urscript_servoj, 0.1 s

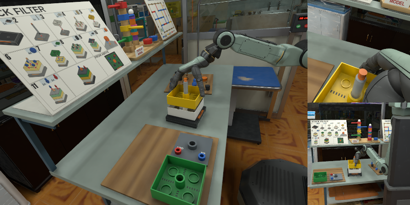R joints -24 7 105 3 -69 31, 581 281 135, -1 39 -92, 100 2 0, 115, tips 19 -19 145, 28 128 148, 5 126 150, -16 126 145. Torso joints 796. Base. Camera 316 914 494, 50 -70 -50, -85 -52 -12
servoj([-0.4245, 0.1194, 1.8241, 0.0489, -1.2040, 0.5439])
rq_move(0)
set_thumb([0.019, -0.019, 0.145])
set_index([0.028, 0.128, 0.148])
set_middle([0.005, 0.126, 0.150])
set_ring([-0.016, 0.126, 0.145])
set_torso([0.796])
set_base([0.000, 0.000, 0.0000])

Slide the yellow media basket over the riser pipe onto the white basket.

servoj([-0.4276, 0.1107, 1.8011, 0.0421, -1.1715, 0.5524])
rq_move(6)
set_thumb([0.017, -0.003, 0.149])
set_index([0.027, 0.114, 0.153])
set_middle([0.006, 0.119, 0.150])
set_ring([-0.016, 0.120, 0.147])
set_base([0.000, 0.000, 0.0001])
